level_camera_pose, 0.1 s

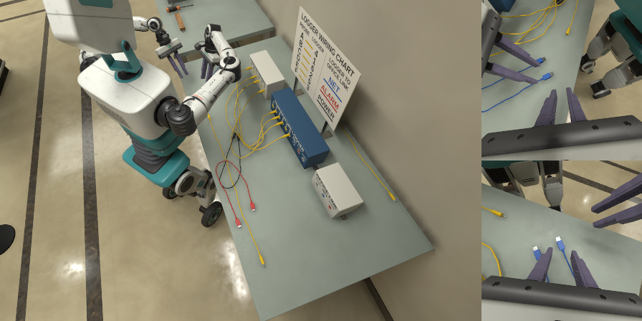R -258 918 1011, -33 92 -20, -53 0 85, 45. L -372 883 1020, 34 87 -37, -74 0 -68, 24. Base. Camera 973, -6 88 47, 100 7 0
R436730503467592480447500585045 L407721505534587463426500432024 B500500500

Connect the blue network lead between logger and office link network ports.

R431735500467592479446500584045
